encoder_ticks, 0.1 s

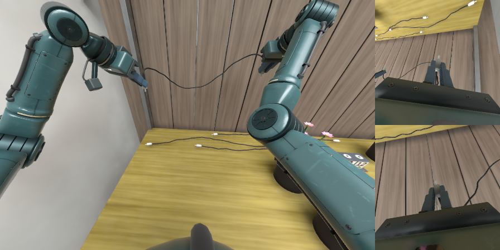R joints 89 -15 37 63 -31 -95 -27, 696 -259 439, 71 6 -70, -9 100 0, 14. L joints 77 41 -33 104 70 -98 19, 536 201 418, 62 -33 -71, 47 88 0, 12. Torso joints 401. Base. Camera 117 8 546, 82 7 -57, 9 -100 0
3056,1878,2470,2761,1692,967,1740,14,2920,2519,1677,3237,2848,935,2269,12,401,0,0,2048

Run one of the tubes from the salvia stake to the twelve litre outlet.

3056,1879,2471,2760,1692,967,1740,0,2921,2519,1677,3237,2847,935,2270,0,401,0,-5,2048
